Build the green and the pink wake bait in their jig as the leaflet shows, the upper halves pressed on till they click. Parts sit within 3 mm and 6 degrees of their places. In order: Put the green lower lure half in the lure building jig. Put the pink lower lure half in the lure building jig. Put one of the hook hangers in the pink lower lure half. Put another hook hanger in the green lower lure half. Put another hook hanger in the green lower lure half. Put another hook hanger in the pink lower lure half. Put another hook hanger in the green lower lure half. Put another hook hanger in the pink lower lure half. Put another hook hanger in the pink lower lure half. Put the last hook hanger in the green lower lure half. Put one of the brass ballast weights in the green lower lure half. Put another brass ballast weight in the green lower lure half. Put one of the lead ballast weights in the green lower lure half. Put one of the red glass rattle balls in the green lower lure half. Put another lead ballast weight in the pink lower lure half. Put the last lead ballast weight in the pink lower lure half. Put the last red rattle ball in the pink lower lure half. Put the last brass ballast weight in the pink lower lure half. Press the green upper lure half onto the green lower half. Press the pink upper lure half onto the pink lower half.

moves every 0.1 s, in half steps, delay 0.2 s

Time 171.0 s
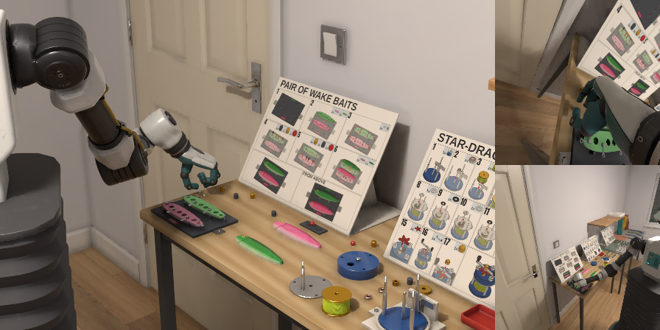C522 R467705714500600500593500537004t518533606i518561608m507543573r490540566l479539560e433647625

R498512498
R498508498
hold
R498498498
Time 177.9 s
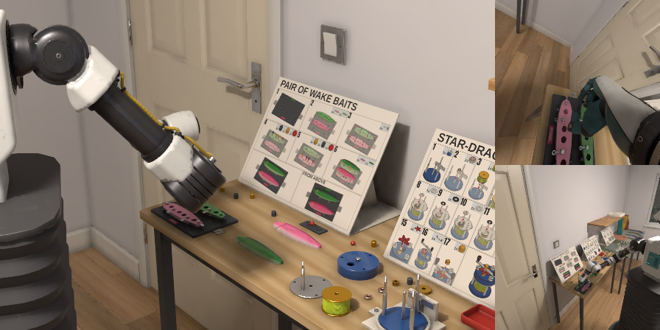C522 R450694687501600500468500595016t517525606i517569608m507544574r490540566l478539559e473642586

R471496512500462500500
R469498512500460500500
R469498512500460500500
R475502508500464500500
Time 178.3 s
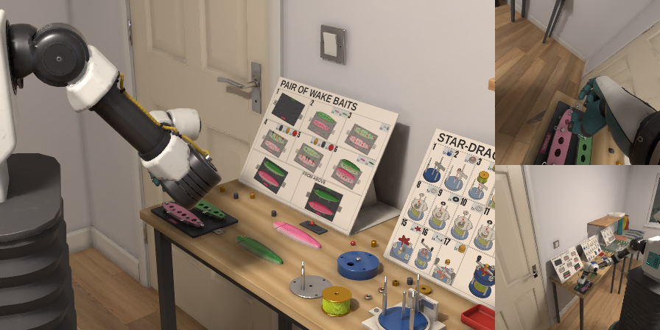C522 R444694690500600500443500582016t517525606i517569608m507544574r490540566l478539559e470643592

R484506505500472500500
R490506501500482500500
R494502500500492500500
hold
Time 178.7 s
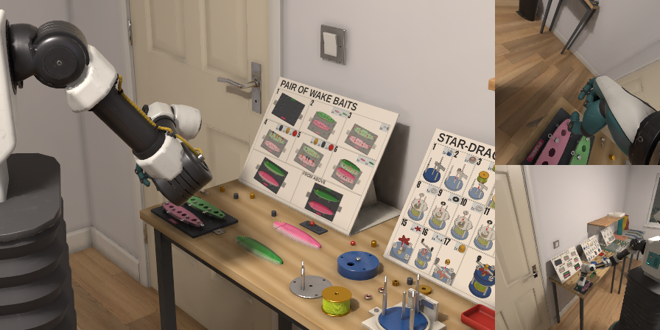C522 R440695692500600500424500565016t517525606i517569608m507544574r490540566l478539559e466645599

hold
B501499500
B504491500
R500498500 B510478500
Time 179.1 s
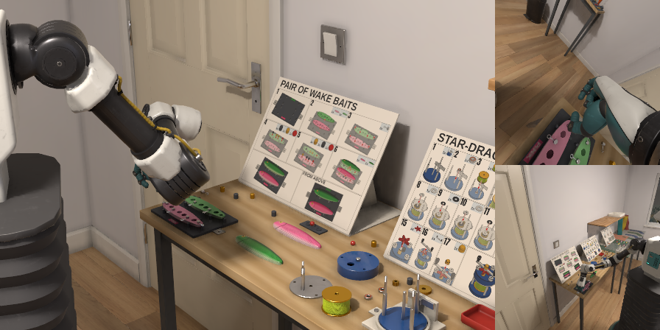C522 R439696692500600500421500562016t517525606i517569608m507544574r490540566l478539559e465645600

B516464499
R509504509498500502500 B521454499
R505504508 B523448499
B523448499
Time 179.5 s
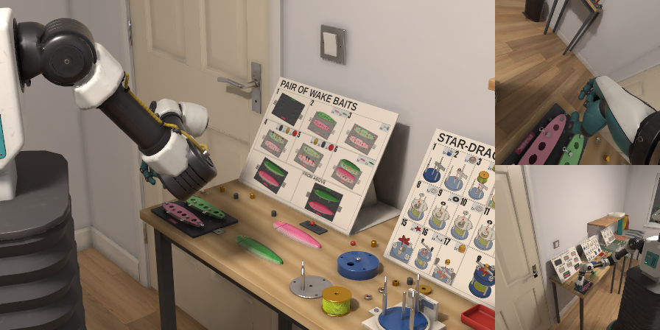C522 R445695696501600501422500562016t517525606i517569608m507544574r490540566l478539559e472645605

B520455499
B516466500
B509480500
hold
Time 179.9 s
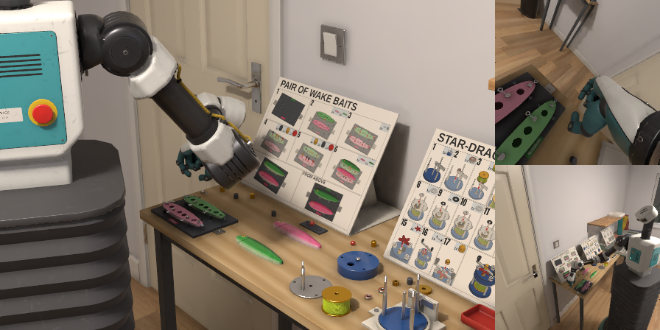C522 R466696712500600499422500562016t517525606i517569608m507544574r490540566l478539559e490645619

hold
hold
hold
hold
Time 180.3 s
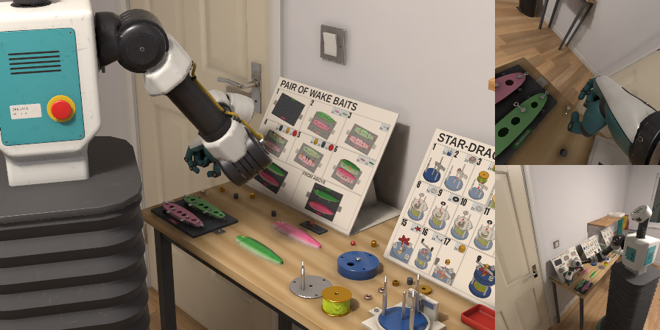C522 R469696715500600499422500562016t517525606i517569608m507544574r490540566l478539559e494645622

hold
R500498500
hold
hold
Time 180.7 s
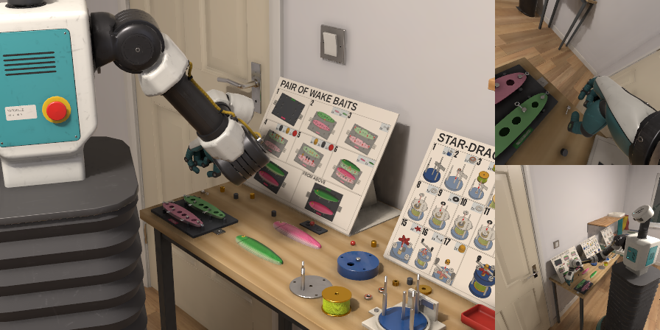C522 R469696714500600500422500562016t517525606i517569608m507544574r490540566l478539559e495645622

R494502498492500505500
R496512500483500513500
R498520504477500519500
R500528506475500520500
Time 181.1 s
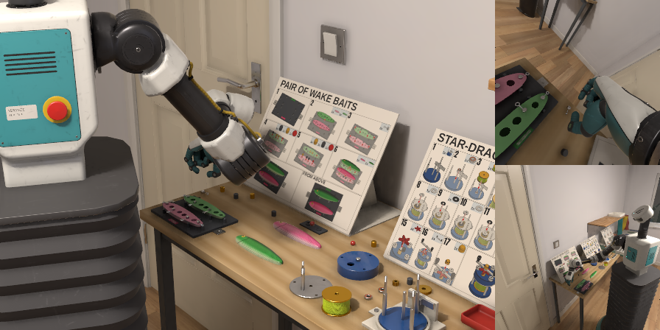C522 R469696714499600497422500562016t517525606i517569608m507544574r490540566l478539559e494645623

R500530506473500522500
R500528502473500522500
R500522502477500519500
R500516500483500513500
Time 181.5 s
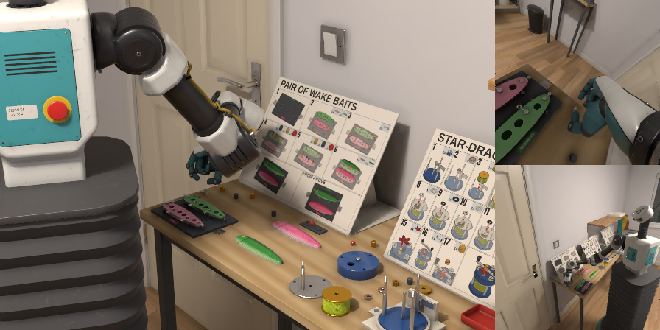C522 R469702714484597479422500562016t517525606i517569608m507544574r490540566l478539559e489644633

R500506500492500507500
R500500498496500502500
hold
hold
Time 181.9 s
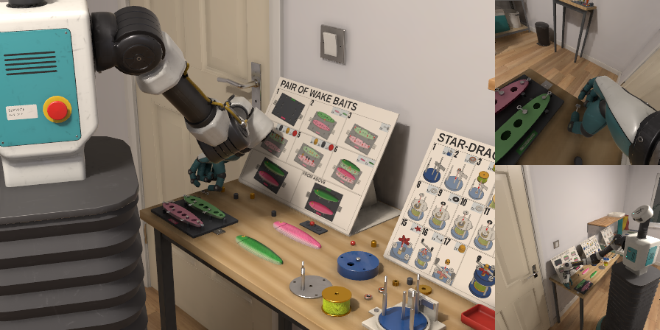C522 R468706715474591467422500562016t517525606i517569608m507544574r490540566l478539559e484641643

hold
hold
R498502498
R498508498
R498510498
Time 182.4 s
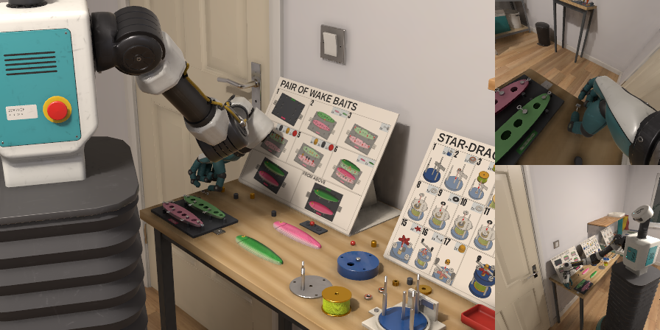C522 R469706715474591467422500562016t517525606i517569608m507544574r490540566l478539559e484641643

R498508500
R498506498
R498502498
R500500498
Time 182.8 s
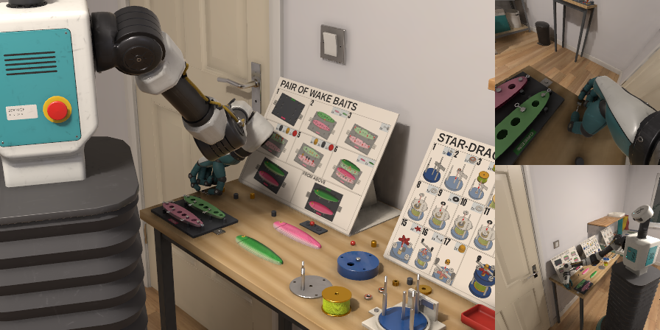C522 R468709715474591467421500562016t517525606i517569608m507544574r490540566l478539559e483641645

hold
R498496498
hold
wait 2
Rt501505500i501495500
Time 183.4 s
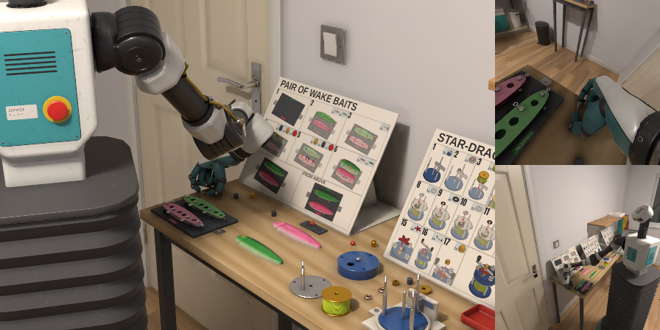C522 R469709715474591467422500562016t517525606i517569608m507544574r490540566l478539559e482641645

hold
Rt500504500i500495500
Rt500502500i500495500
Rt499498500i500499500
Rt500499499i501499499m500500498r500501498l501500499
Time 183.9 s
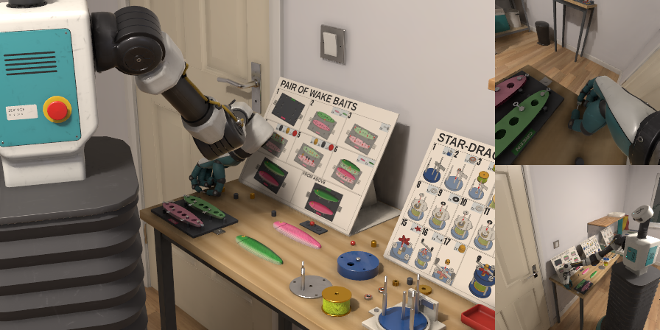C522 R469709715474591467422500562010t518529606i518564608m507544574r490540566l478539559e482641645

Ri500499499m500500497r500500497l501500497
Rt500502499i500497499m500500497
R498494498m500500497r500500497
R498488498t500502500l500501498
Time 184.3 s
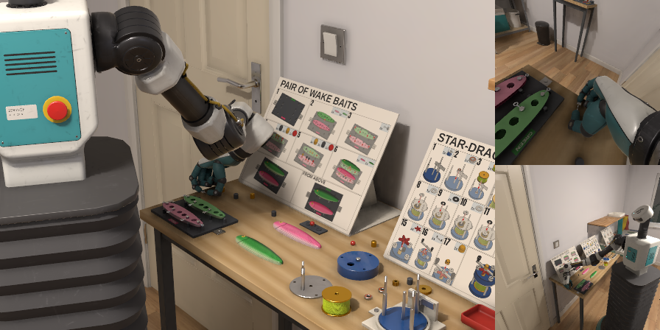C522 R469709715474591467422500562010t517528606i518563607m507544571r490540564l479539557e482641645

R498484496504500496500m500500498r500501498
R500484494511504491500
R500488492517506487500r500501499
R501490490521508483500
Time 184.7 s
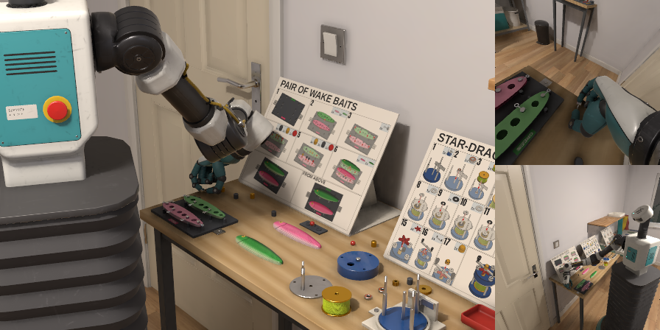C522 R469708715475591468422500562009t517529607i518563608m507544569r490540562l479540555e483641643

R503492490523508481500
R505494490523508481500
R503496490521508481500
R503496490521508481500
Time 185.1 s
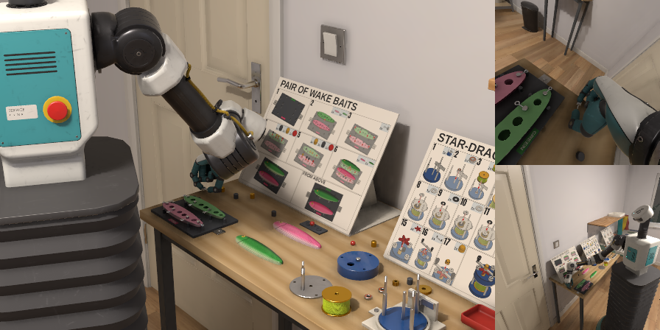C522 R470707714486598484425500567009t518529607i518563608m507544568r490541561l479540555e489645631

R503496490521508481500
R505498490521510479500
R503498490519508479500
R503498490519508479500
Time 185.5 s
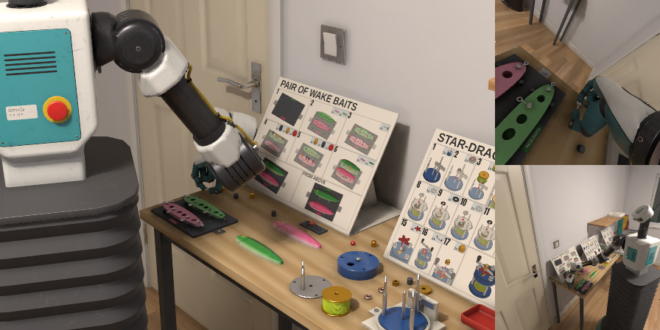C522 R472706713500600500430500571009t518529607i518563608m507544568r490541561l479540555e492648619

R504498492519508479500
R503500490519508477500
R502498492519508477500
R502498492519510477500
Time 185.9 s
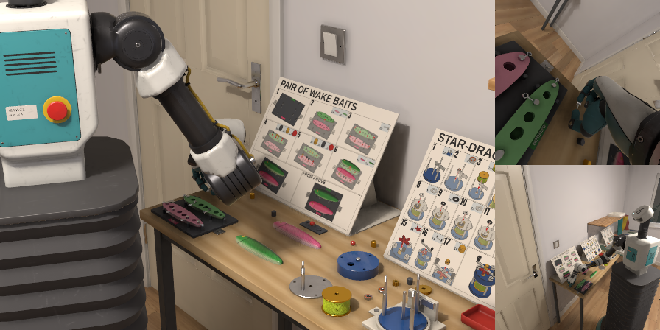C522 R473706711515598513434500575009t518529607i518563608m507544568r490541561l479540555e490651610

R504500492517510477500
R502500492517508477500
R502500492517508477500
R502500492518508475500
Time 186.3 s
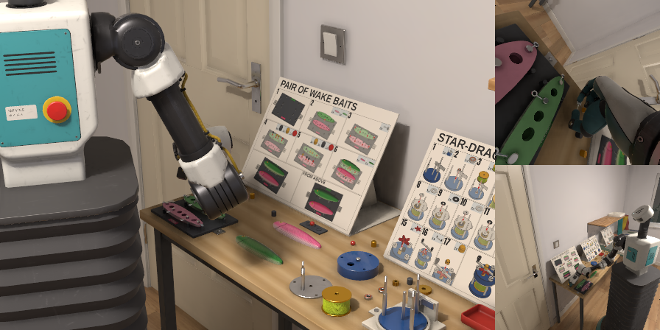C522 R475707710531592524439500580009t518529607i518563608m507544568r490541561l479540555e484655603

R504502492518508475500
R504500494518508475500
R502502494513508477500
R500506498511506483500
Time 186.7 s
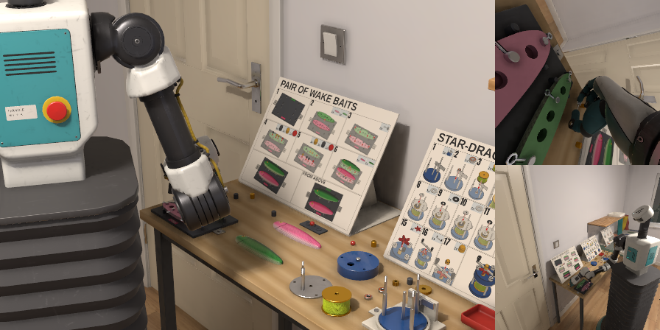C522 R477707709548581533444499583009t518529607i518563608m507544568r490541561l479540555e476658596

R498506500507504488500
hold
hold
hold
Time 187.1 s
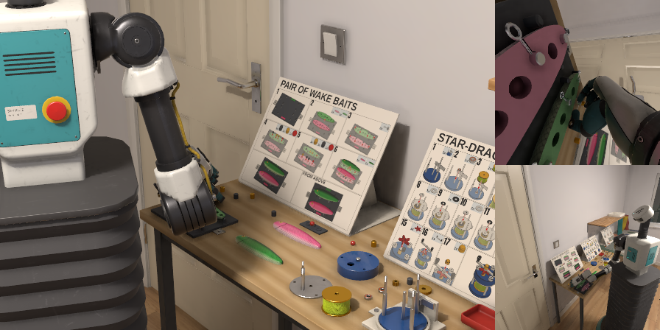C522 R478708708558573536447500585009t518529607i518563608m507544568r490541561l479540555e470660594

hold
hold
R500498500
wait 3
R498500502
R498502502
R498502500
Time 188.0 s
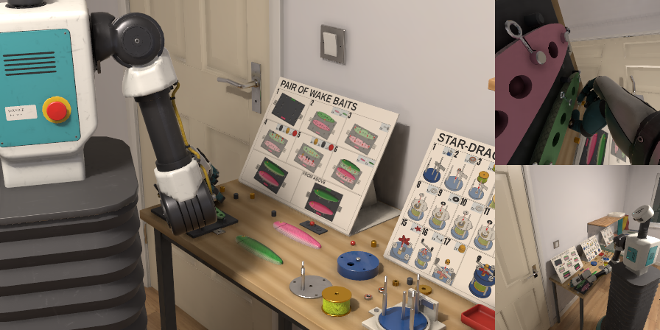C522 R478708708558573536447500585009t518529607i518563608m507544568r490541561l479540555e469660594

R498500500
hold
R498500500
hold
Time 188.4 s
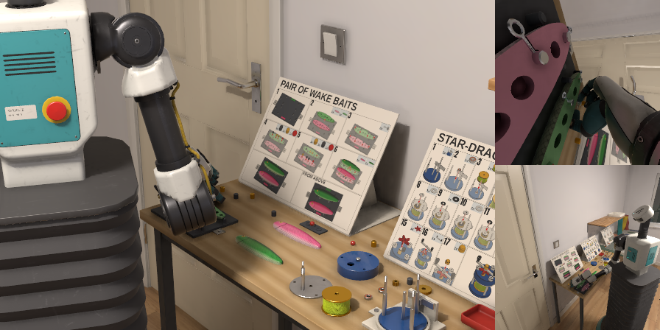C522 R478708709558573536447500585009t517529606i518563608m507544568r490541561l479540555e469660594

hold
Ri500499500
Rt501500500i500499500
Rt500498500i500502500
Rt499495502i499505500
Rt499495500
Rt500496500
Rt501497499i500502500
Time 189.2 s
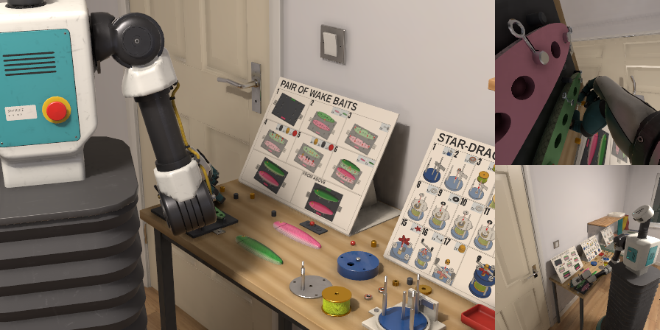C522 R478708709558573536447500585012t517527607i518565608m507544568r490541561l479540555e469660594

Ri500502500
R498496502
R498490502t500500501i500502501
R498484502t500501501
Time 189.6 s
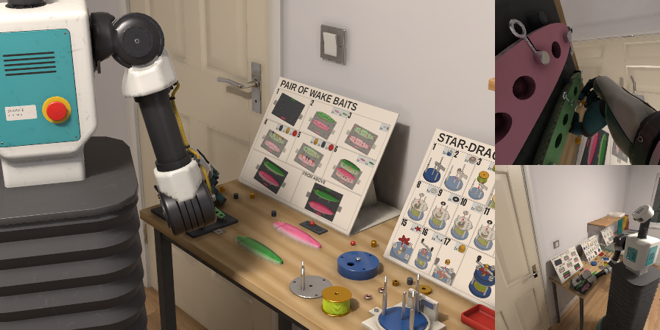C522 R478708709558573536447500585017t516523606i517567607m507544568r490541561l479540555e469660594

R498482500m500500502r500500502l500500501
R498486500t500501500m500500504l500500502
R498492500m500500505r500499503
Rr500500502l500500502
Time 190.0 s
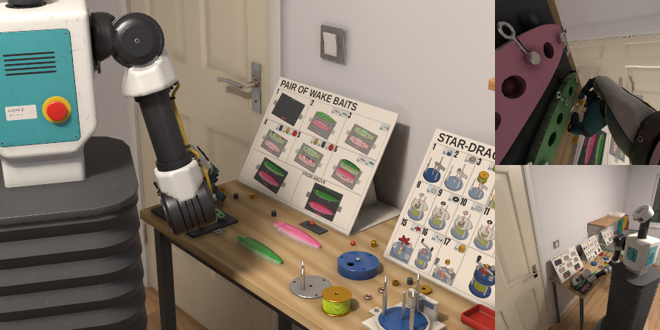C522 R478707709558573536447500585018t517524607i517569608m507544568r490541561l479540555e470660594

Rr500500502
Rr500500502
R500496500500496502500t501505500i501495500m500500501l501499502
R500496500498488504500
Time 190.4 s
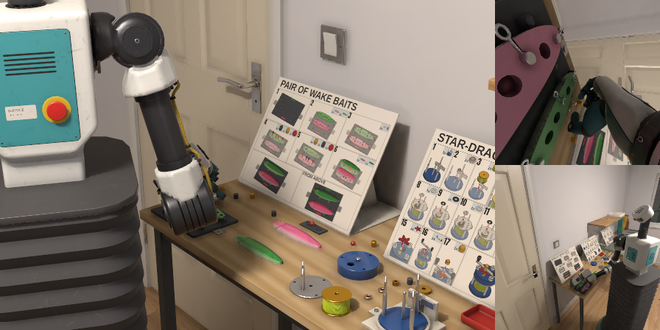C522 R478706709558573536447500585017t517524607i517569608m507544574r490540565l478540558e470660594

R500494500498480506500i500494500
R500494500496476508500i500495500
R500494498493474510500t500501500
R500494498493472510500t500502500
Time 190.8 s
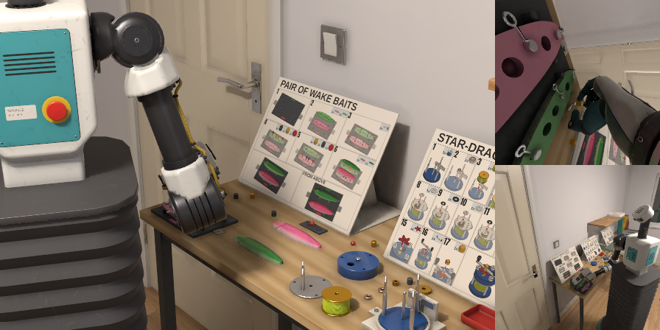C522 R478705709552575541439499579010t518529607i518564608m507544574r490540566l479539560e474659593

R500494500493470510500t500503500
R500494500491470509500t500501499i500498499m500500499r500500499l500500499
R498494500491472509500t500502500i500500499m499500500r500500501l500499500
R498496502491472509500t500501500r500500501
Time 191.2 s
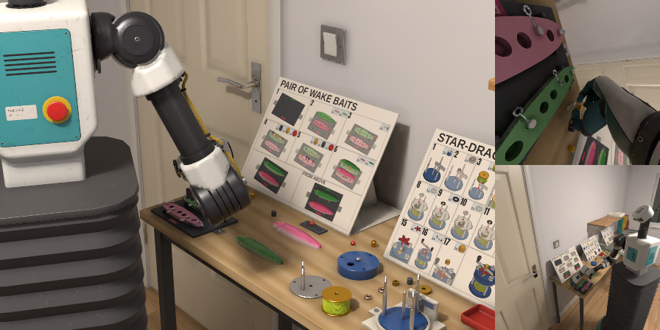C522 R478705709538580546424498565006t518531607i518561608m507544574r490540566l479539560e485654594

R498496502490472507500i500501500r500500501
R498496502490472507500
R498496502490470507500r500500499
R498496502490470507500
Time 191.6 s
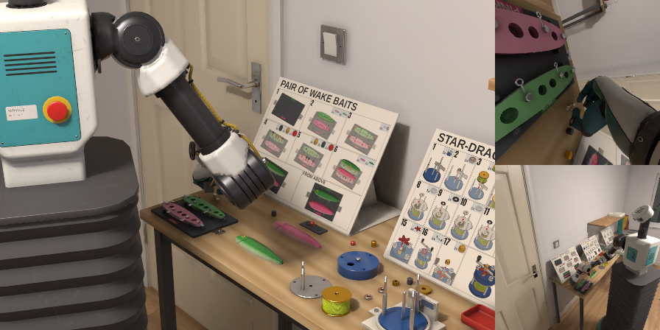C522 R477705709524585547413498548004t518533607i518561607m506544574r490540567l479539560e496648599

R498496502488470507500
R498498502488472505500
R498496504488472505500
R496494502488472505500
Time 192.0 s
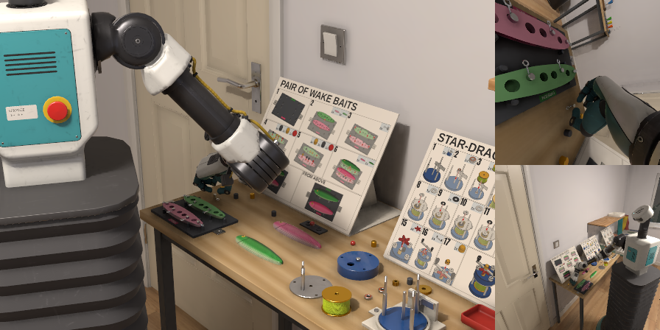C522 R477705709510589544404496529004t518533607i518561607m506544574r490540566l479538560e503642606

R496494502488472503500
R498496502488472503500
R498496504488470503500
R496498504488470501500
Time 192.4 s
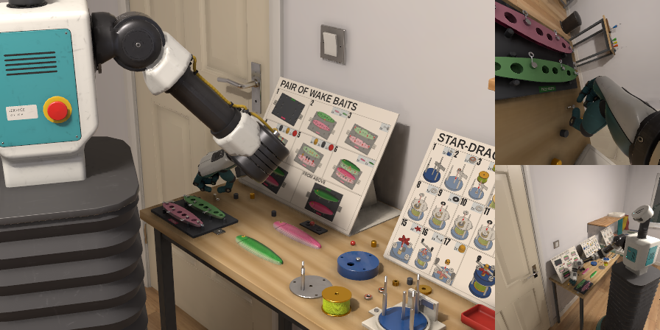C522 R476705709499593537401495509004t518533607i518561607m506544574r490540566l479538560e504640614

R496498504488472501500
R496496502488472499500
R496496502488474499500
R498496502490478499500
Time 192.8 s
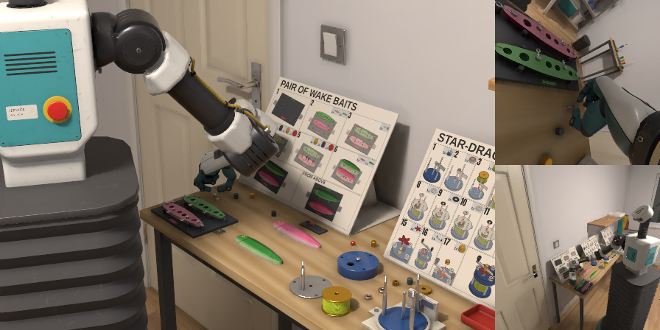C522 R476705710490596528401493489004t518533607i518561607m506544574r490540566l479538560e499641624

R498498500494486500500
hold
hold
hold
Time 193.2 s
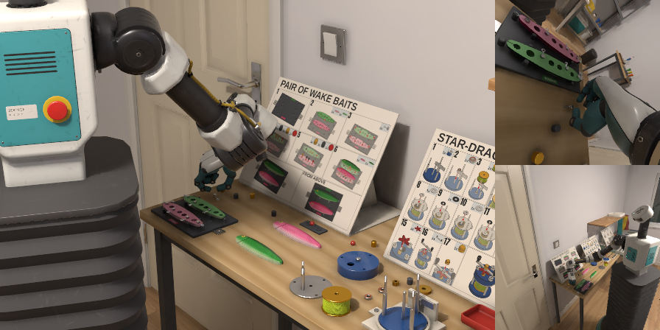C522 R475705710487597521403493475004t518533607i518561607m506544574r490540566l479538560e493642633

hold
hold
R496496498
hold
hold
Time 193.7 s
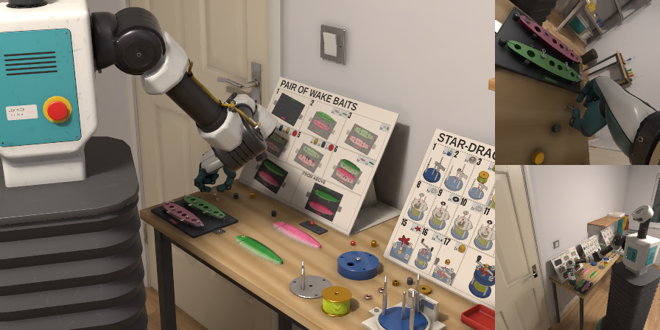C522 R475705710487597521403493476004t518533607i518561607m506544574r490540566l479538560e493642633

hold
R498502498500496500500
R498508498
R498510498
R500508498500498500500
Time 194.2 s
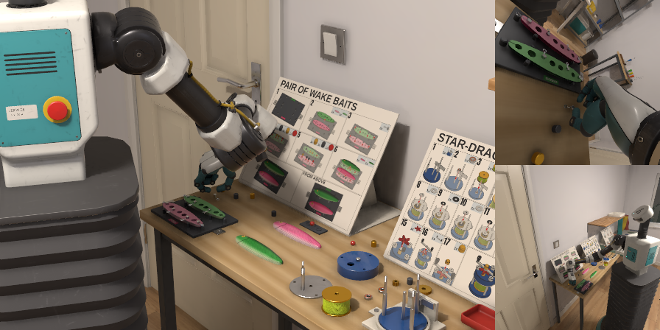C522 R475705710487597521404493474004t518533607i518561607m506544574r490540566l479538560e493642633

R500506498
R498504498
hold
hold
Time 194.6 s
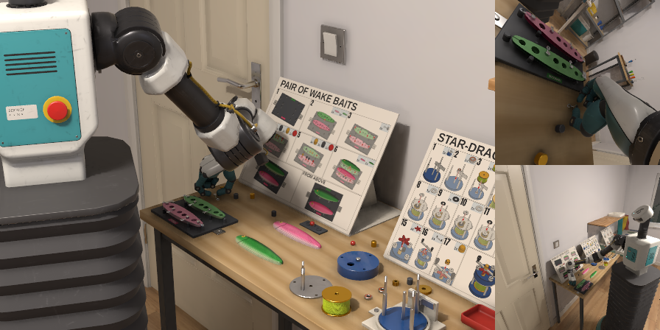C522 R475708710486597521404492473004t518533607i518561607m506544574r490540566l479538560e491642634

hold
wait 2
Rt500505500i500496501
hold
Ri501495500
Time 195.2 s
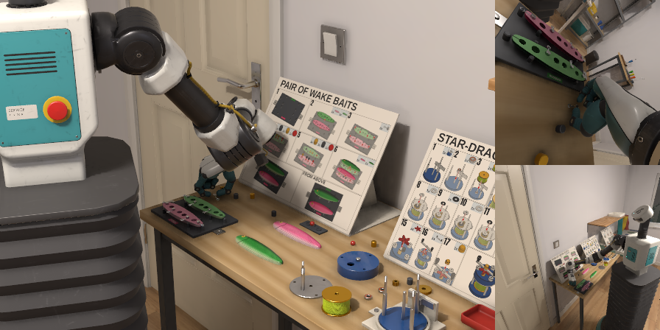C522 R475708710487597521404492473004t518533607i518561607m506544574r490540566l479538560e491642634

Ri501494500
Rt500499499i501494499
Ri500498498m500500499l500501499
Rt500500498m501500497r500501498l500501498
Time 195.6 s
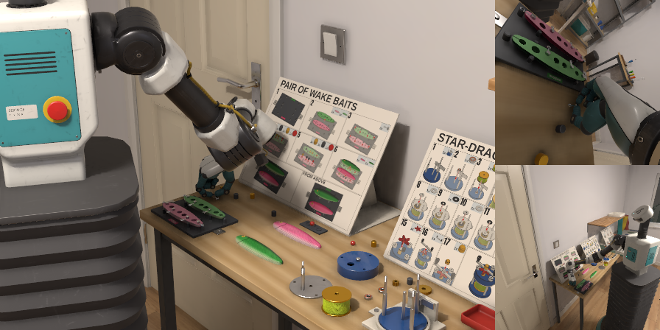C522 R475708710487597521404492473000t518537607i519556609m506543574r490540566l479538560e491642634

Rt501504499i500498499r500500497l501500497
R498498500m500500497r500500497l501500497
Rm500500497r500500497
R498496498t500502499l500501499
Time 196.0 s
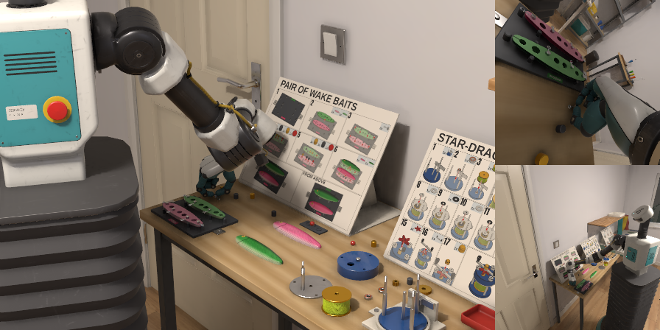C522 R475708710487597521404492473000t517536606i519555607m507544572r490540564l479539558e491642634

R498490498r500501498l500501499
R498480496m500500499
R501462486496498496500t500503498
R504450468490496493500
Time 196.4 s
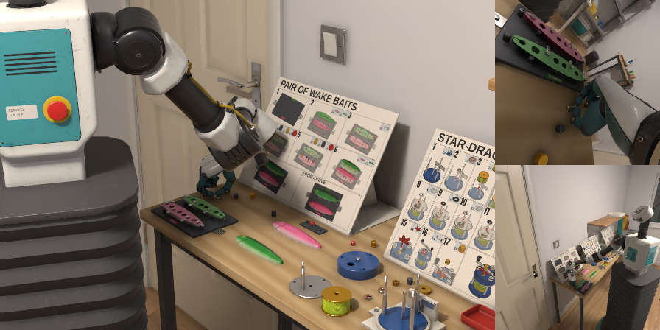C522 R475707710487597521404492473000t518536607i519554608m507544569r490540561l479540555e491642634

R506456442488496493500
R509476416487494491500
R510490404487494491500
R512496403487494491500
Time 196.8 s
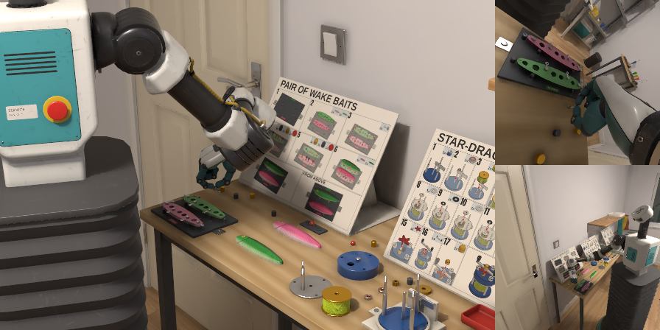C522 R476700703490598515404495472000t517536606i519554608m507544568r490541561l479540555e498640628

R512498407487494491500
R509498412487496491500
R506506432490496493500
R505514456492498496500
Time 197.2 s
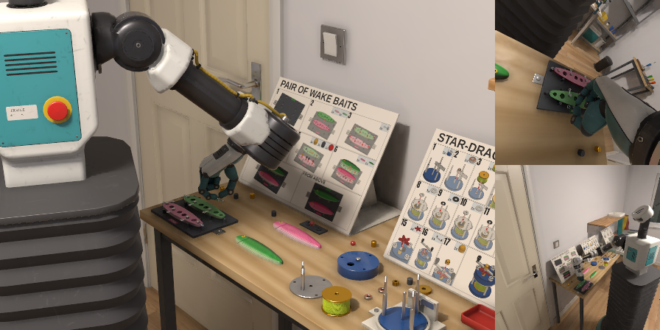C522 R479699683497600506405499468000t517536606i519554608m507544568r490541561l479540555e510633615

R501512482
hold
hold
hold
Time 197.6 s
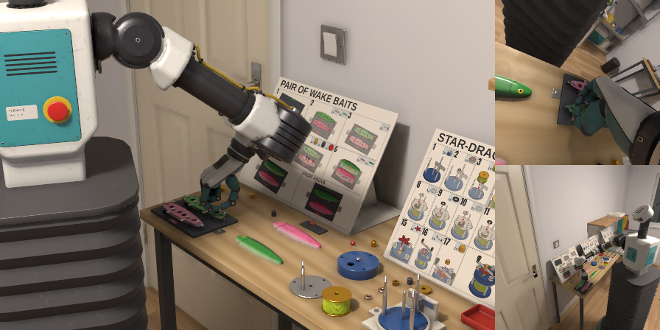C522 R481701673500600501406501467000t517536606i519554608m507544568r490541561l479540555e515629610

hold
hold
R500498500500510500500
R500498502500518500500
R502496502500522500500
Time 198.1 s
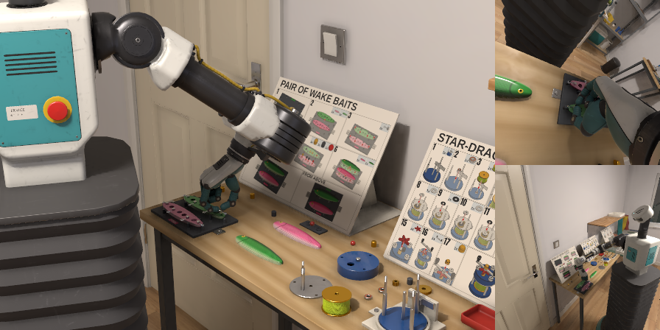C522 R481701673500600500406500467000t517536606i519554608m507544568r490541561l479540555e514629610

R500496502500520500500
R500498500500514500500
R498498500
Rt501502499
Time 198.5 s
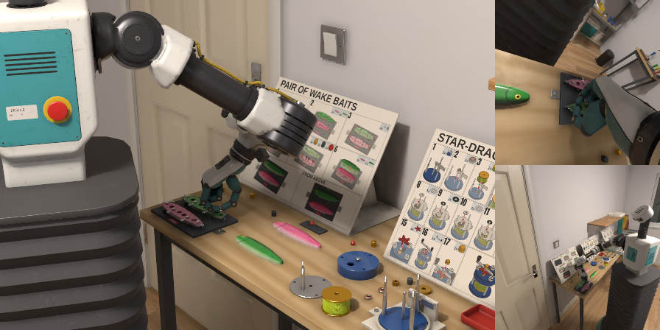C522 R481701673500600500402500480000t517536606i519554608m507544568r490541561l479540555e518625609

hold
hold
hold
hold
